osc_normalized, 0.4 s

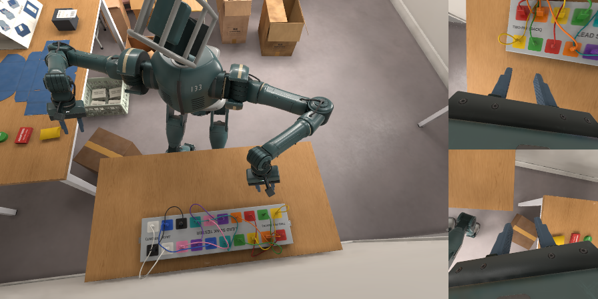R 319 -400 261, 36 -13 -92, 51 -80 31, 42. L 413 385 218, 17 32 -93, 19 -94 -29, 42. Base. Camera 650 224 1045, -41 -3 -91, -16 99 4

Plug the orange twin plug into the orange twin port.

[0.000, 0.000, 0.000, 0.000, 0.000, 0.000, 0.24, -0.250, 0.035, 0.101, -0.010, 0.014, -0.465, 0.24, 0.000, 0.000, 0.000]
